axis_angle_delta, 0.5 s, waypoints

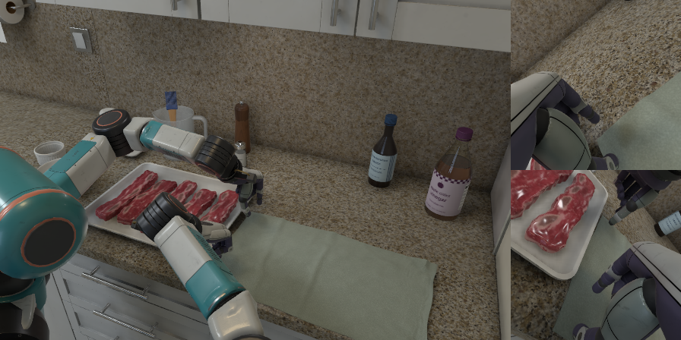R 438 60 40, 10 -10 -99, 78 62 1, 22, tips 15 19 122, 15 76 123, 6 36 87, -8 31 78, -18 32 70. L 601 216 39, 7 -10 -99, -79 -61 1, 22, tips 15 -19 122, 15 -75 123, 6 -37 87, -9 -32 78, -18 -32 70. Camera 281 -597 698, 31 79 -53, 93 -37 0

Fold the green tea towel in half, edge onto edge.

right position: 0.0 0.0 0.0; gripper: 2.2; thumb: 0.0 0.0 -0.1; index: 0.0 -0.1 0.0; middle: 0.0 0.0 0.0; ring: 0.0 0.0 0.0; little: 0.1 0.0 0.0
left position: 0.0 0.0 0.0; thumb: 0.0 0.0 0.0; index: 0.0 0.0 0.0; middle: 0.0 0.0 0.0; ring: 0.0 0.0 -0.1; little: 0.0 0.0 0.1
